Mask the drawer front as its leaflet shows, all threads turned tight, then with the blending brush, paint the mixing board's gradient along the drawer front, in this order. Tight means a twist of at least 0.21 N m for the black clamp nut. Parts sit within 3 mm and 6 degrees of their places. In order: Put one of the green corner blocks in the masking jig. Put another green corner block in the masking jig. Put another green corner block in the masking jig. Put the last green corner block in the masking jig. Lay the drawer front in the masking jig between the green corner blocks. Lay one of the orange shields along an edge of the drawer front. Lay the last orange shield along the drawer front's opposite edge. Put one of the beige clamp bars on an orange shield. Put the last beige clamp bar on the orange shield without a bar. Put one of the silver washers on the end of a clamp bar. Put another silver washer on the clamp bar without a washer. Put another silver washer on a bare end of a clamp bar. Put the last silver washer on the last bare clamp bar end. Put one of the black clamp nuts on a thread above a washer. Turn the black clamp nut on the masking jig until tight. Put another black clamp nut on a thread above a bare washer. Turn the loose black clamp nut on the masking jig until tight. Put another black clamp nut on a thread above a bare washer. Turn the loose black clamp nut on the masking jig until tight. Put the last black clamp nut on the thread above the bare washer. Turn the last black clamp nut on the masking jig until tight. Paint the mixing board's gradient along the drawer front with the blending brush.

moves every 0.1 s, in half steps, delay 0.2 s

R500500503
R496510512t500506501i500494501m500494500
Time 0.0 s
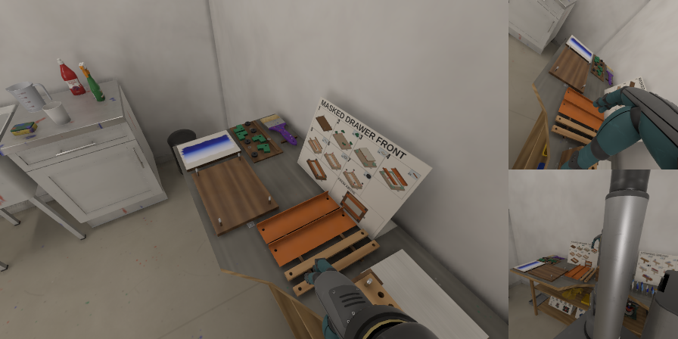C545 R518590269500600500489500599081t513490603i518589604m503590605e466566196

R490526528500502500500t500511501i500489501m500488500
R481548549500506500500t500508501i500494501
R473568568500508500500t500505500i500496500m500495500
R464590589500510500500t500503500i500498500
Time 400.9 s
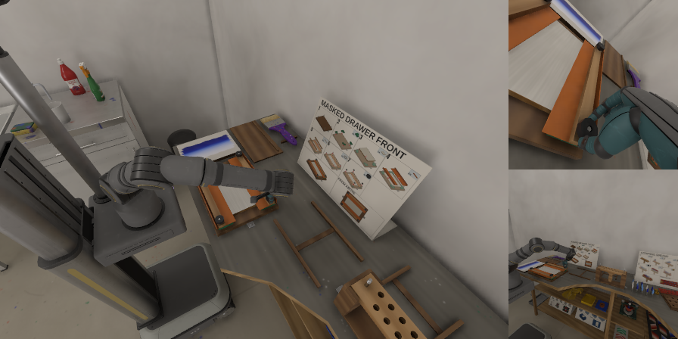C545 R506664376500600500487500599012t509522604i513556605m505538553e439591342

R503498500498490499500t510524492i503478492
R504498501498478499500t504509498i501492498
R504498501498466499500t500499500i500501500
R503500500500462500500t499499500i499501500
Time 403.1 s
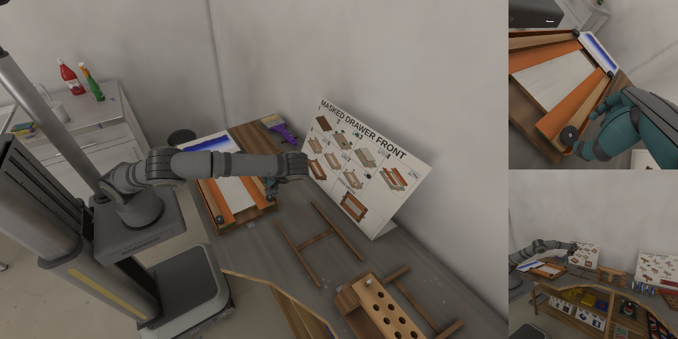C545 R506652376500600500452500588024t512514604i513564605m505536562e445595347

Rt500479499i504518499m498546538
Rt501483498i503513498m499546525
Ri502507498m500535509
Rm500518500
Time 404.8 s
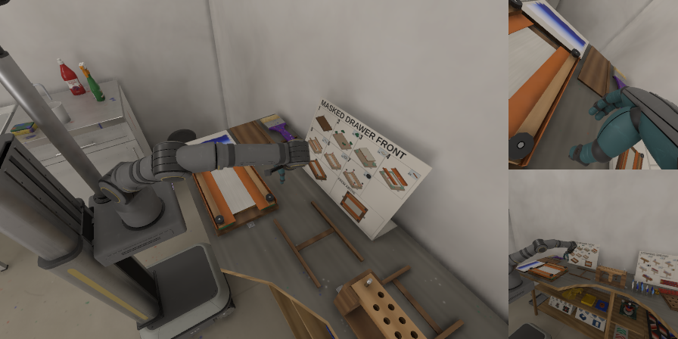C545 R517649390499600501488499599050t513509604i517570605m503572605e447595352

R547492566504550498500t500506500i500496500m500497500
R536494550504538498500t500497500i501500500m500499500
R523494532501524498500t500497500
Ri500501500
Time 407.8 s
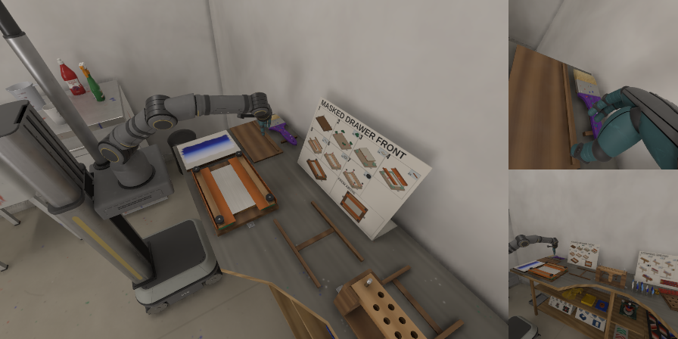C545 R506647454502600504530495595046t513510605i518568606m503568605e425594407

R541506557504544498500
R553508574504554498500
R560510585503564497500
R563510593503568497500
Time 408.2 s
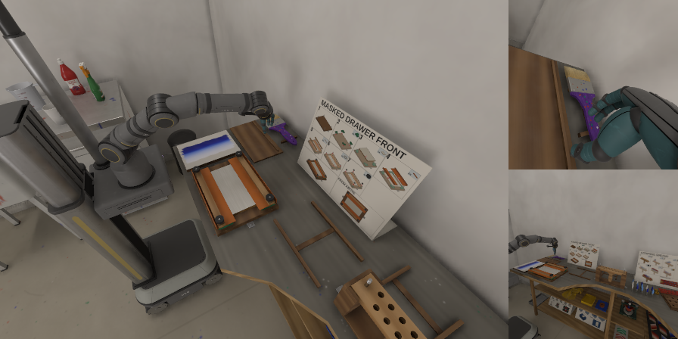C545 R509648459502600505542494591046t513510605i518569606m503568605e425594410

R565512594504572495500
R562518595505572494500
R558528591504568493500
R547546575502554494500
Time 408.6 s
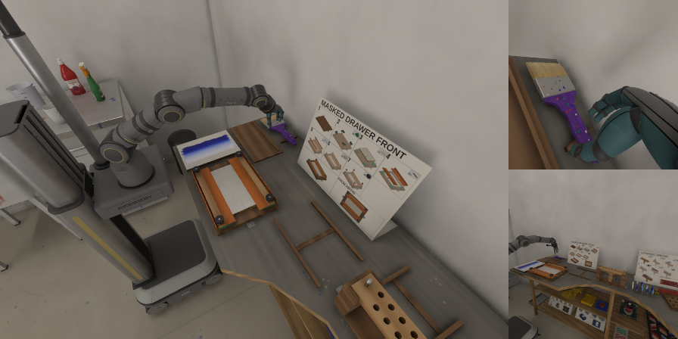C545 R518650472504600505569494572046t513510605i518569606m503568605e427597422

R536560558502538494500
R525564536
R516556518
R509538508500504497500
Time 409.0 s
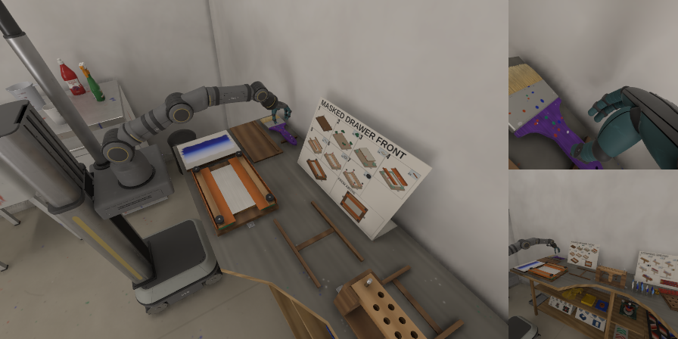C545 R526655484508600505588491547046t513510605i518569606m503568605e429608436

hold
hold
hold
hold
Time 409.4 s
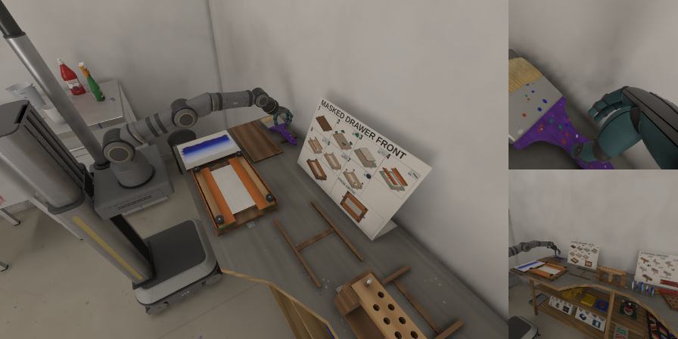C545 R528662486509599505590490543046t513510605i518569606m503568605e429614439

hold
R500514500
R500530500
R500544500
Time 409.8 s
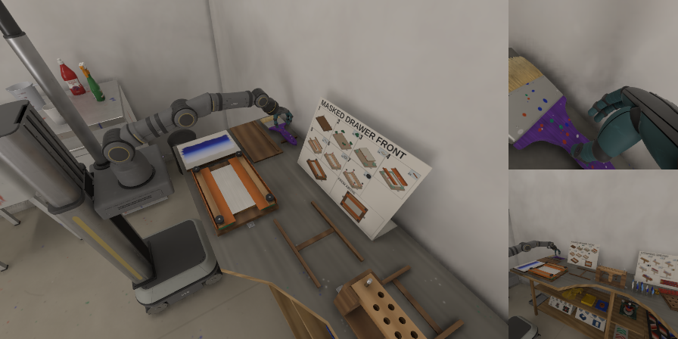C545 R528663487510599505590489543046t513510605i518569606m503568605e429614439

R502548501
R501544498
R501536498
hold
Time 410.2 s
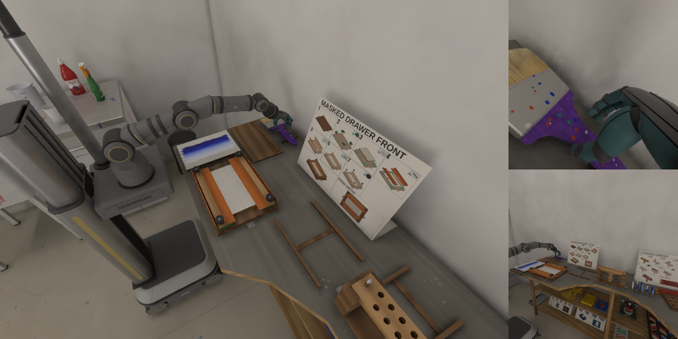C545 R528669487509599504590490543046t513510605i518569606m503568605e430616439

R500512500
hold
hold
hold
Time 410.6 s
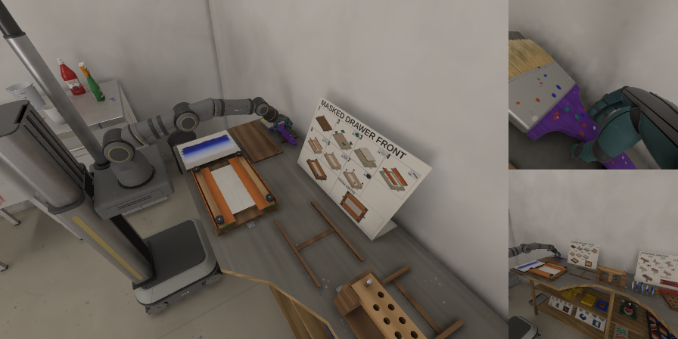C545 R528673487509599505590490543046t513510605i518569606m503568605e430618439

Rt500503500i500497500m500497500
Rt500509500i500492500m500492500
Rt500512500i500488500m500488500
Rt500503500i500498500m500499500
Rt501512497i500492498m500497499
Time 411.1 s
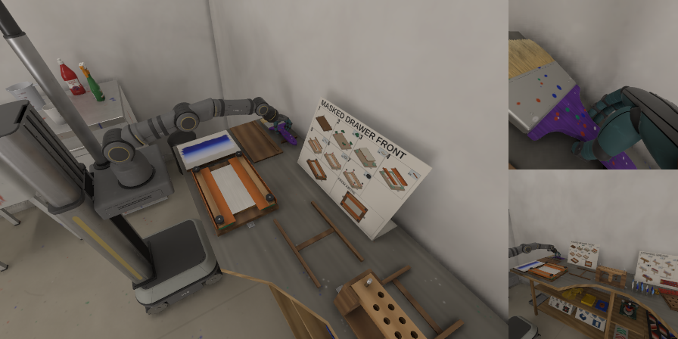C545 R528673487510599505590489543036t513515605i518564606m503564605e430618439

Rt502524492i500486495m500494497
Rt503531488i499479493m500490496
hold
Rt503530488i499478493m501488496
hold
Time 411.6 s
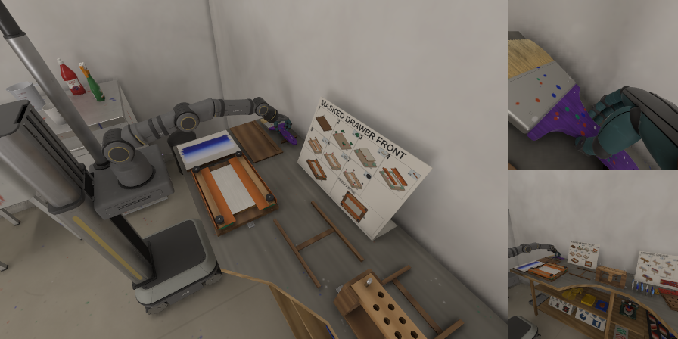C545 R528673487509599504590490543027t513521604i517560605m503561605e430618439

hold
hold
R499488502497500497500
R496474505495498493500
R494462508493498489500
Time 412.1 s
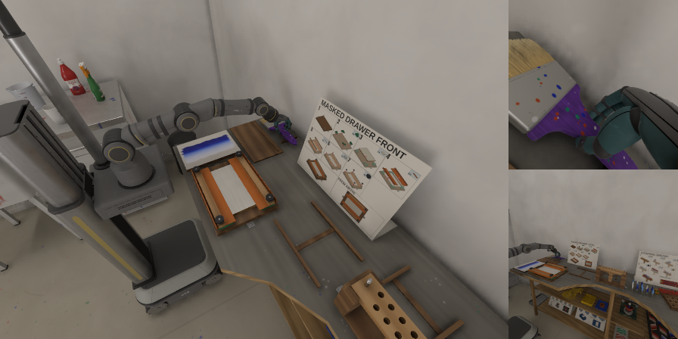C545 R528673487509599504590490543027t513521604i516560605m504561605e430618439

R492454509490496487500
R491452511489496486500
R490448512487496484500
R487446513485496483500
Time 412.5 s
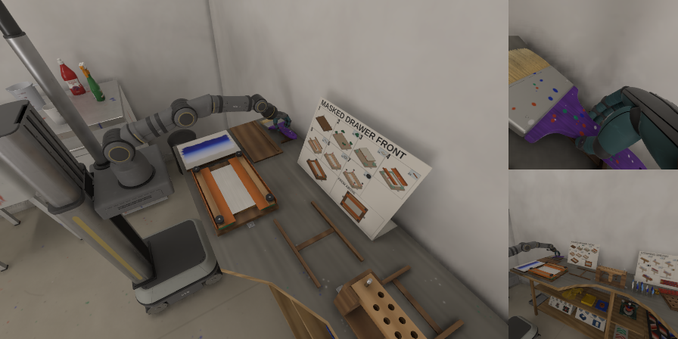C545 R527669488514599502589487544027t513521604i516560605m504560604e429614440

R486444514484496482500
R483442515481496482500
R481440513480498481500
R476436511478498482500
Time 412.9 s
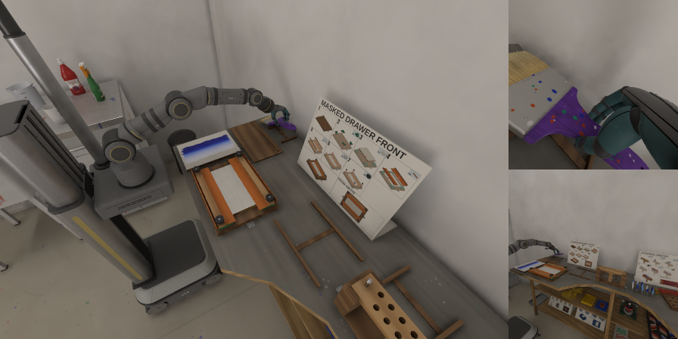C545 R526661489522597495586483547027t513521604i516559605m504560604e425606443

R471432510478498482500
R468426507479498485500
R465424505479498488500
R461422504479500488500
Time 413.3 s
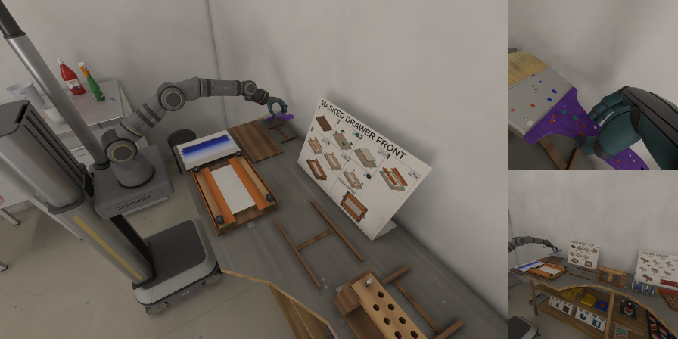C545 R523652491532594485584480551027t513521604i516559605m504560604e419600447

R460424501480500489500
R465432502482500490500
R472444500487500494500
R482464500
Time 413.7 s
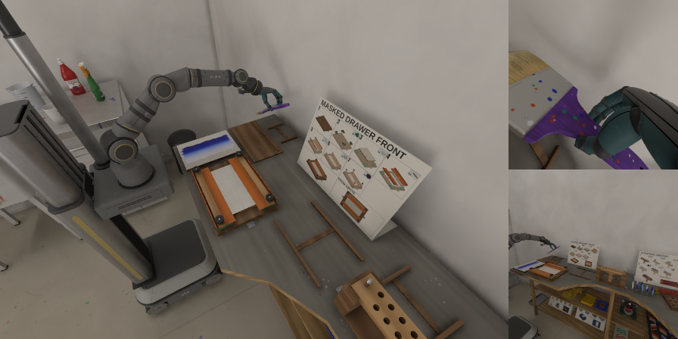C545 R518641492538589475582480554027t513521604i516559605m504560604e412593449

R490480500
hold
hold
hold
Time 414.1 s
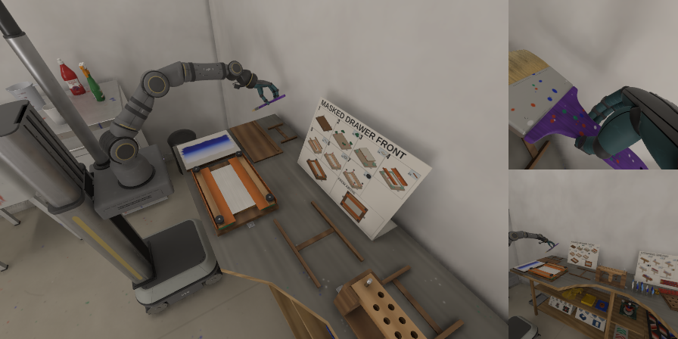C545 R514634492541586470581481555027t513521604i516559605m504560604e408589450

hold
R495484496499496502500
R488470493497492503500
R473464486494484508500
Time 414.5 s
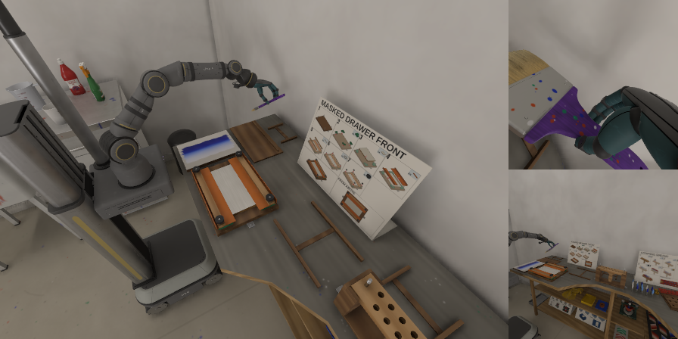C545 R514634492541586470581481555027t513521604i516559605m504560604e408589450

R457468480493474512500
R442478476490466515500t502531487i501479493m499489497
R430486472487460515500
R422492470486454514500
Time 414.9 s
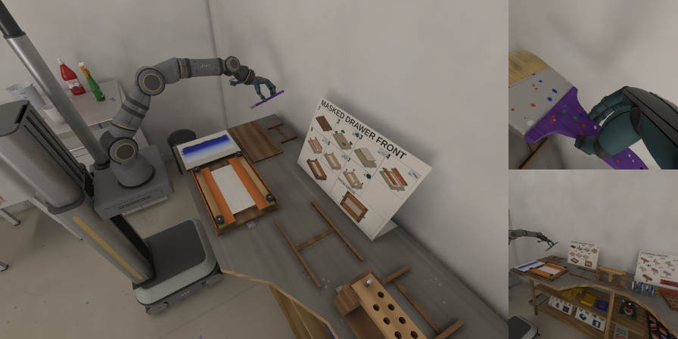C545 R510629490540587471577486562027t513521604i516559605m504560604e406585446

R416496467487450513500
R413496465488448511500
R411496464491448508500i499480494
R409498462493448505500
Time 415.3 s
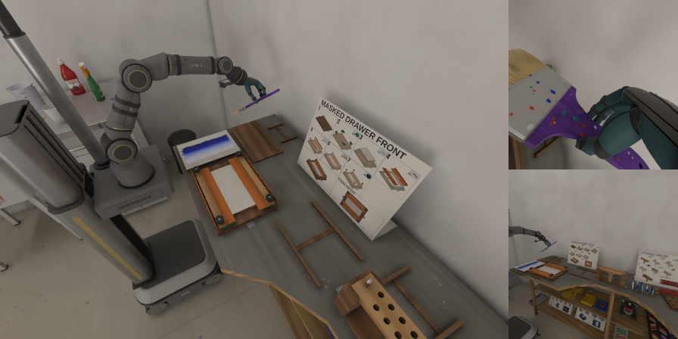C545 R499628485540588474561495579027t511521604i518559605m503561605e401576436

R409498462497448503500
R409500462499446502500t504530488
R411500461500446503500
R411500461502446501500t504529489i500481494m500489497
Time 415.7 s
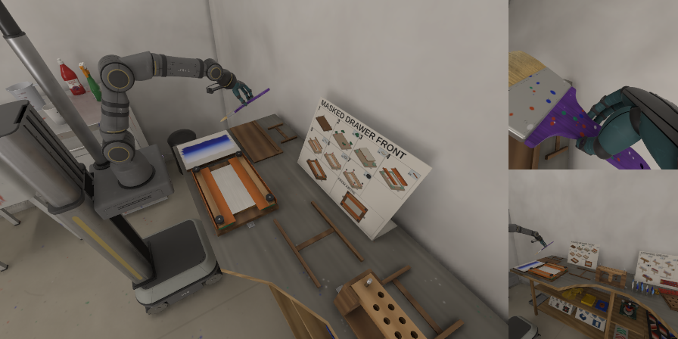C545 R486628480544588482538499593027t511521604i518559605m503561605e393569425

R411500461502446501500
R411498461504446501500
R412498462504446501500t504528489i499482494
R412498462507446501500
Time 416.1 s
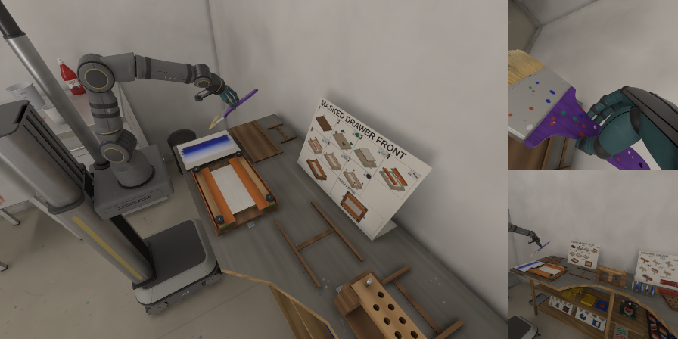C545 R472628475547588495511500599027t512521604i519559605m503561605e383566419

R412498462507446501500t504527490
R414498460507446504500m500490497
R415500462507448504500
R419514463506450505500
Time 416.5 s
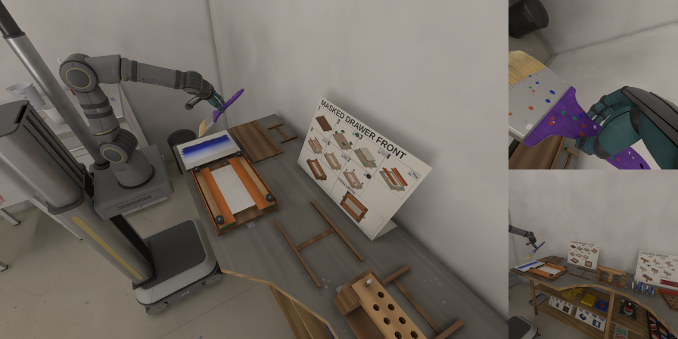C545 R459628469547588510483497599027t512520604i519559605m503561605e373564417

R427530466506454505500
R446554474505466504500
R467568483505478504500
R484570492
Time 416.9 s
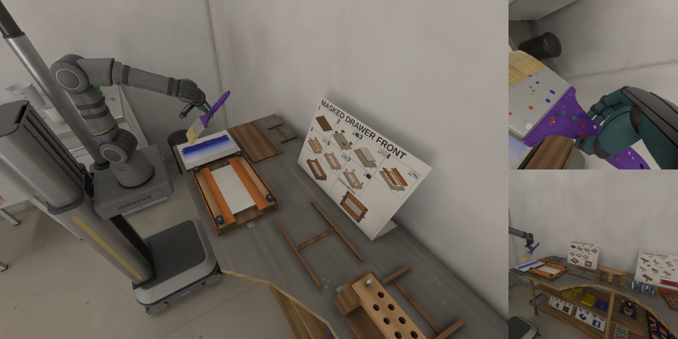C545 R446631464541588524459494591027t512520604i519559605m503561605e368564417

R494560498
R498540499499498502500
hold
hold
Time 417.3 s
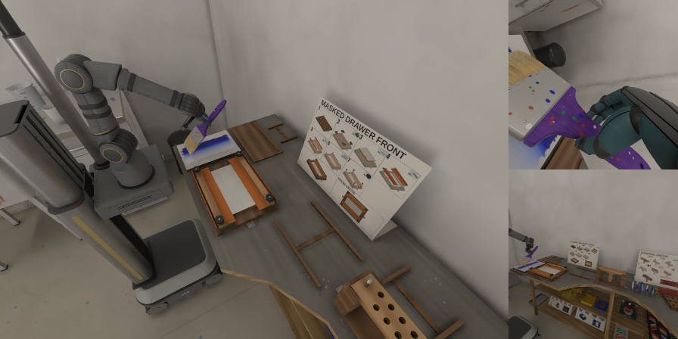C545 R443641463539588529453492588027t512520604i519559605m503561605e371564416

hold
hold
R500508500503502497500
R502516501508504494500
R502526501510508490500
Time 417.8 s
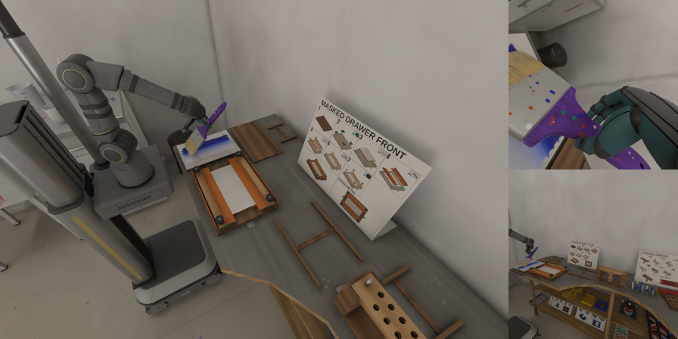C545 R443642463538588528453492588027t512520604i519559605m503561605e373564416

R503530500512508489500
R503530500
R501528498505504494500
R501528498
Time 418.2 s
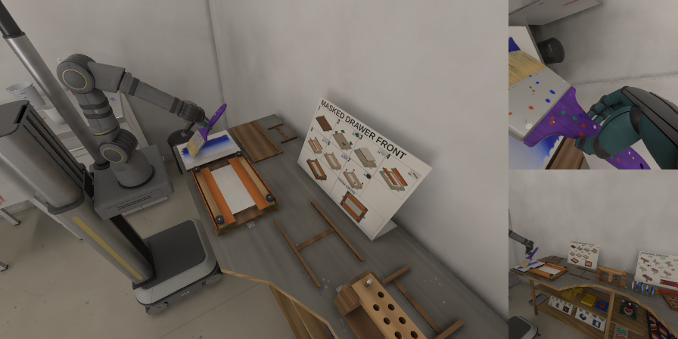C545 R444645463543585531455490589027t513520604i519559605m503561605e373564416

R503526500
R512524504
R522518511
R537512518
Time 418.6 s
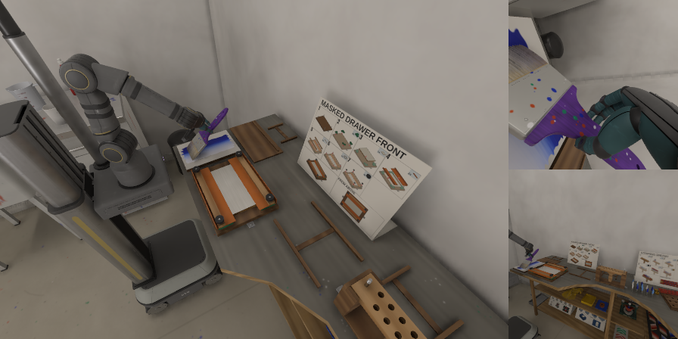C545 R444650463546583532456490589027t513520604i519559605m503561605e375565416

R548506524
R551502523
R545500521t504527490i499483495
R533500514
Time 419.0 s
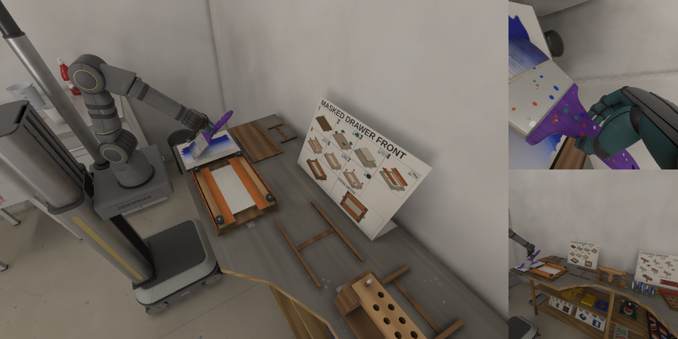C545 R448652465545583532456490589027t513520604i519559605m503561605e381565416

hold
hold
hold
hold
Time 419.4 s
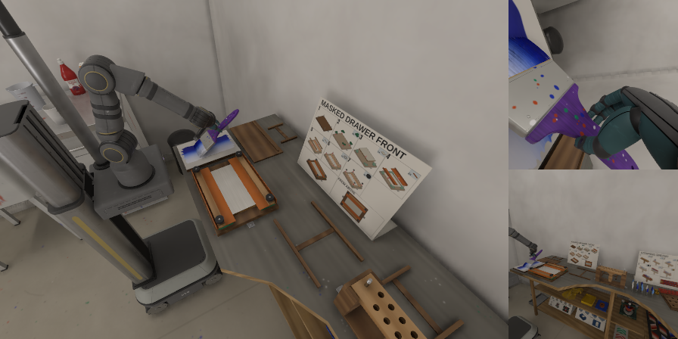C545 R454652468545583532456490589027t513520604i519559605m503561605e386566416

R515498507
R528498513
R545498521
R557500526
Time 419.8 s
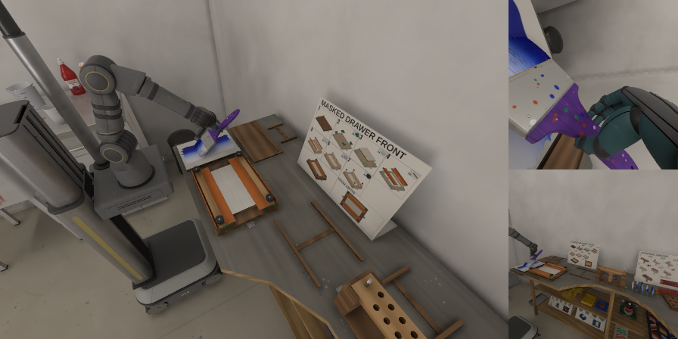C545 R455652469545583532456490589027t513520604i519559605m503561605e387566417

R566500530
R572500533501500498500
R575498535
R575498535
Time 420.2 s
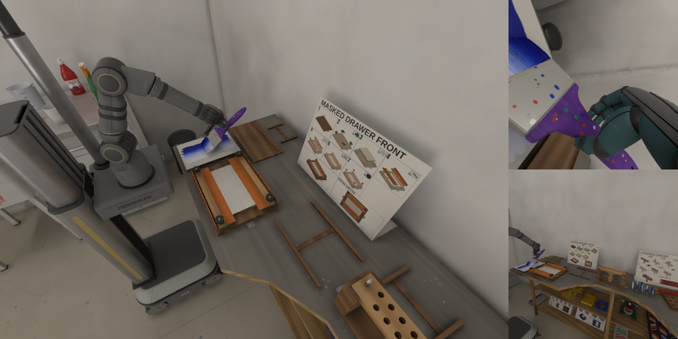C545 R463652473545583532456490589027t513520604i519559605m503561605e393568417

R575498535
R575500535
R576500536
R573496534
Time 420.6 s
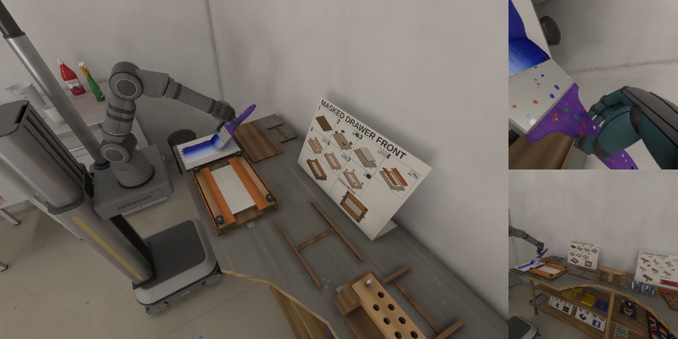C545 R474652478545583532456490589027t513520604i519559605m503561605e402573419

R560482528
R543464520
R531448512
R521438509
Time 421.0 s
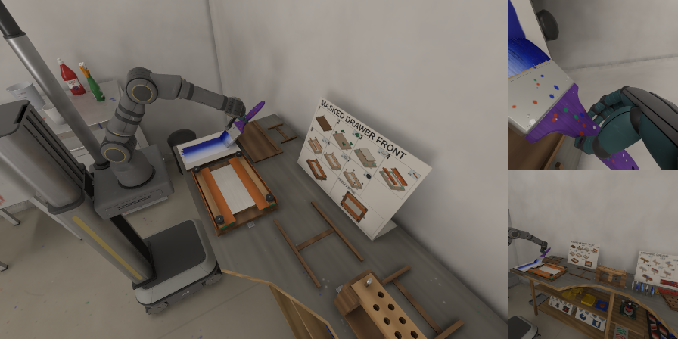C545 R484651483545583532456489589027t513520604i519559605m503561605e410578422

R513430506
R507422504
R503426500
R501436498
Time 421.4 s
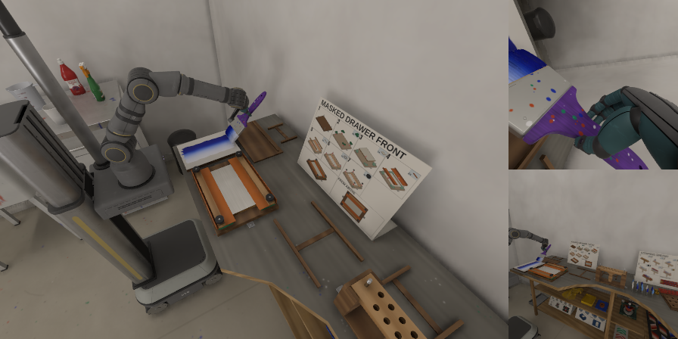C545 R487642485546583532456490589027t514520604i519559605m503561605e411579423

R501458498t502526490
hold
hold
hold
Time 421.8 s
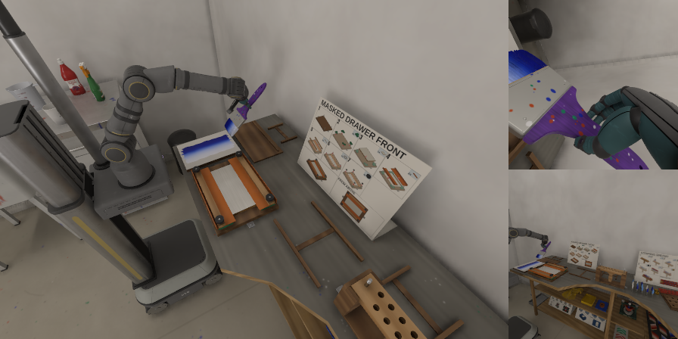C545 R488633485546583532456490589027t514520604i519559605m503561605e408577423

Rt503527490i498482494m501490497
hold
R500496500
R501486498500506500500
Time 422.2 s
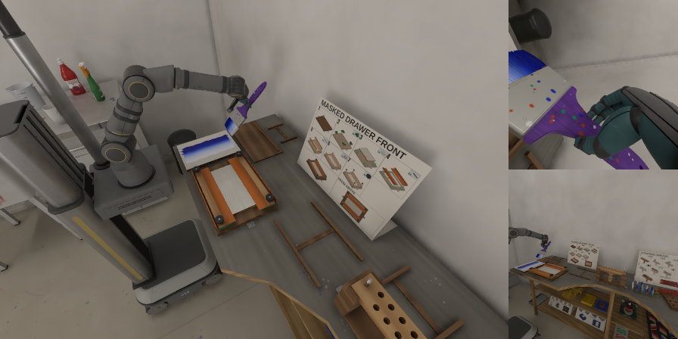C545 R488633485546583532456490589027t514520604i518559605m503560605e408577423

R503474497500512500500t502528489
R506468492500522500500
R509470489500532500500
R513476487500542500500
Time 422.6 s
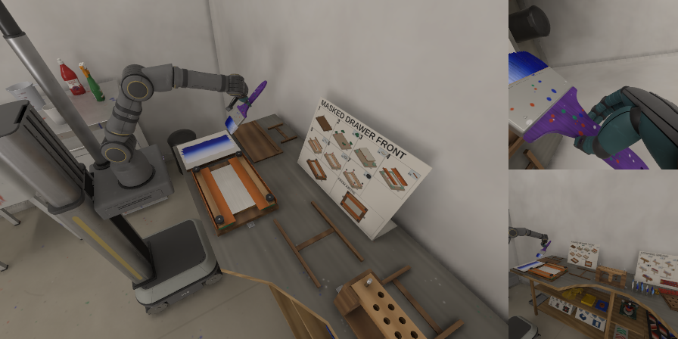C545 R488631485547583531459490591027t514520604i517559605m504560605e407576423

R513482487500548500500
R514488486500552500500
R514490486500554500500
R515492484500556500500
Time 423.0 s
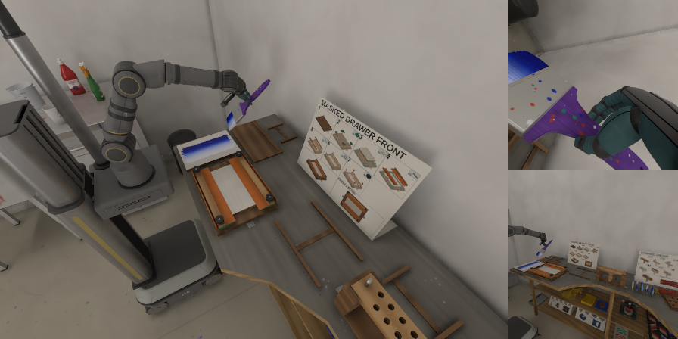C545 R490627483552583520479490597027t514520604i517559605m504560605e402573422

R514492486500556500500
R515492484500556500500
R515492484500554500500
R517492485500554500500t501529489i501481494m500490497
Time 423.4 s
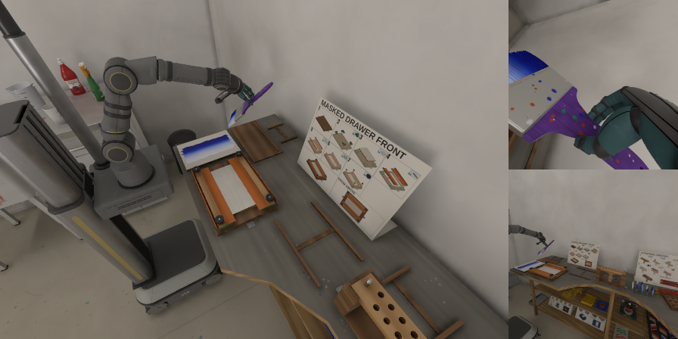C545 R492626480556583505507490599027t514520604i517559605m504560605e397571423

R517492485500554500500
R519492487500554500500
R519490487501554498500
R517490488501552498500t502528490i498482495
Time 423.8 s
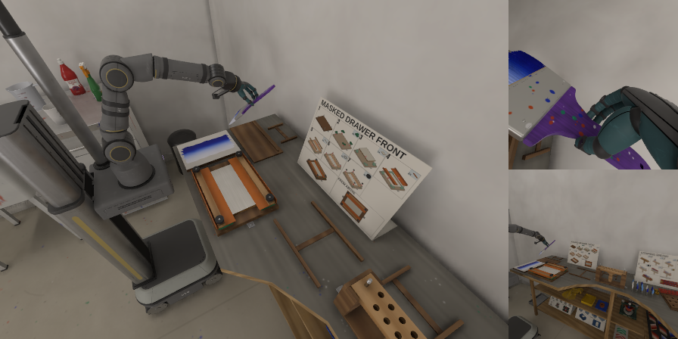C545 R495626477554583489534490593027t512520604i519559605m504561605e393569426

R514492489501546498500
R513492490501538498500
R510492490500530500500t503527490i500483494
R508494494500520500500t503526491i500484495m500490497
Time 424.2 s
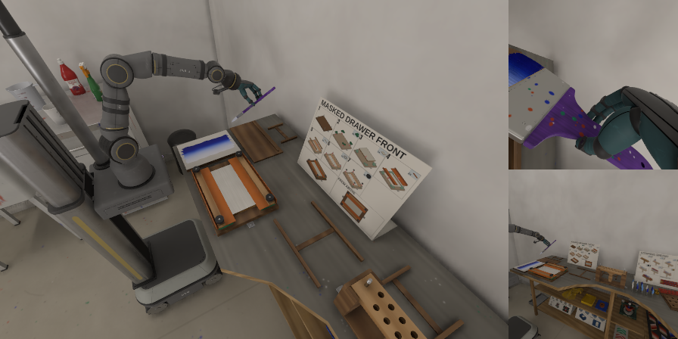C545 R497625475550583475557490581027t512520604i517559605m504561605e391570432

R504496495500512500500t503525491
Ri499485495
R501498498t504525491
hold
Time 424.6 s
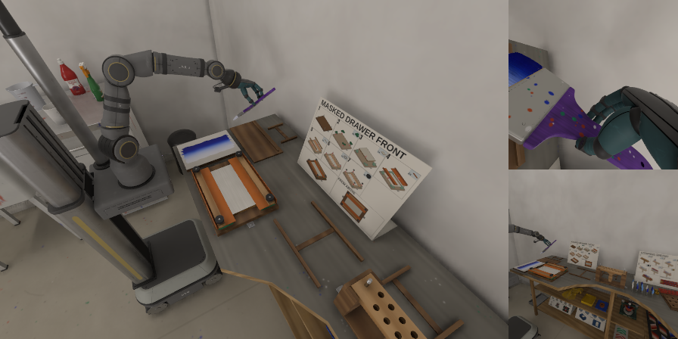C545 R498624474547583470566490575027t512520604i518559605m504561605e390571437

Rt504527490i500483495
Rt503529489i500482494m500490497
B496496500
B488490500
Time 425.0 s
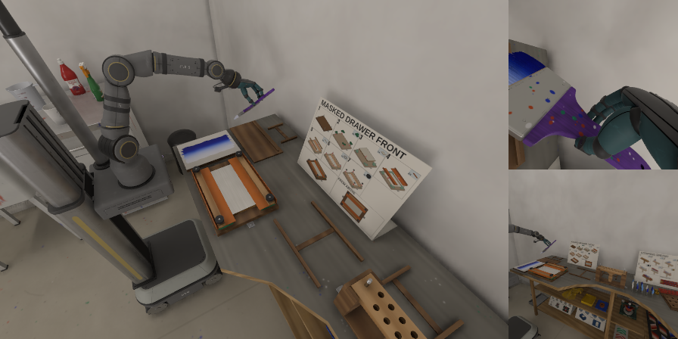C545 R498624474547583470566489574027t513520604i518559605m504560605e389571437

B478482500
B469474499
B462467499
B456462499
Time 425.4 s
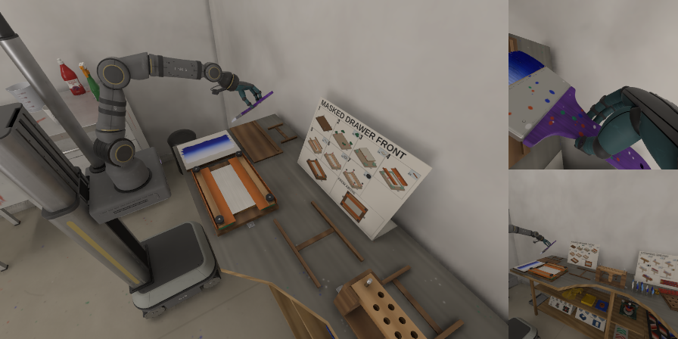C545 R495624467547583470566490574027t513520604i518559605m504560605e387571432

B452458500
B448456500
B446454499
B446454499
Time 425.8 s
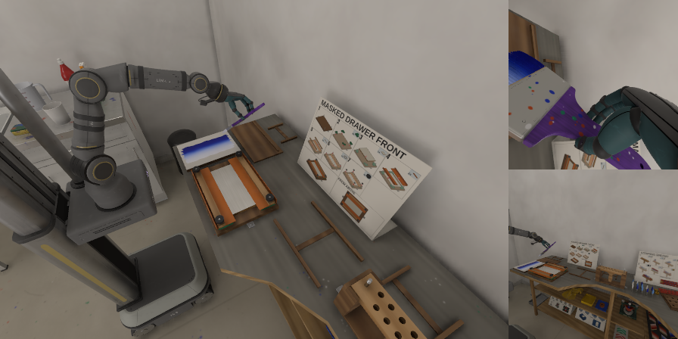C545 R486624445547583470566490574027t513520604i518559605m504560605e378571411

B448455499
B452459500
B457463500
B463468500
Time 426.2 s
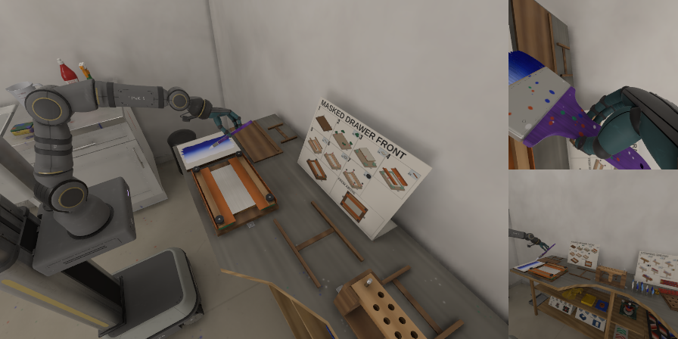C545 R475624418547583470566489574027t513520604i518559605m504560605e367571385

B471475499
B480482499
B489490500
hold
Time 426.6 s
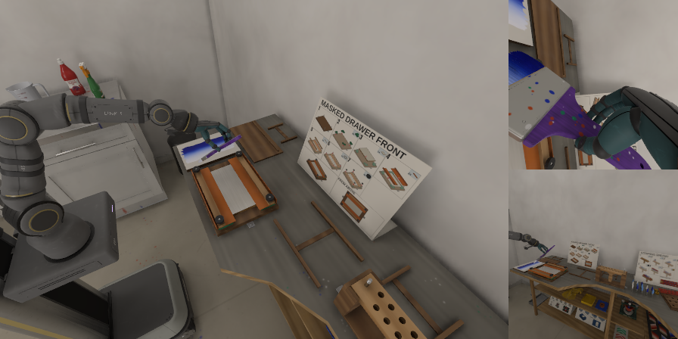C545 R467624400547583470566489574027t513520604i518559605m504560605e359571366

hold
hold
Rt504528489
hold
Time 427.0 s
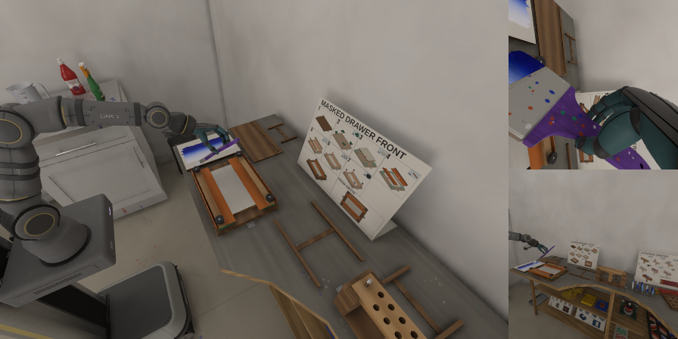C545 R467624399547583470566490574027t513520604i518559605m504560605e358571362

hold
R501502498500506500500
R505504497500514500500
R508508496500524500500
